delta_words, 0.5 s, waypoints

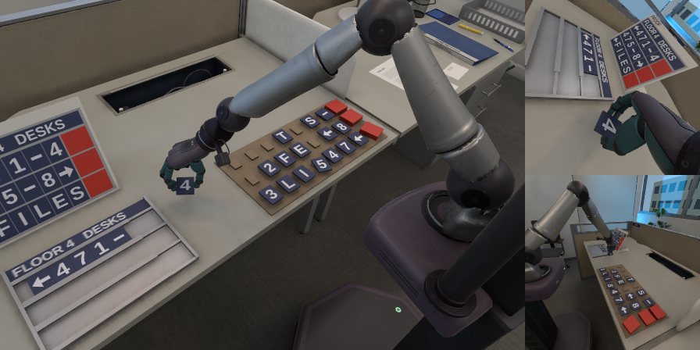R -121 730 649, 0 100 1, -99 1 -12, 40, tips 15 19 125, 24 74 125, 7 74 125, -10 43 56, -22 41 51. Base. Camera 794, 7 72 69, 99 -10 0

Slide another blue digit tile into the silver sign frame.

R left 80 down 10 near 82 tipnear 1 ccw 32 close 15t501514497i499494499m500494499r500500500l500500500 B500500500
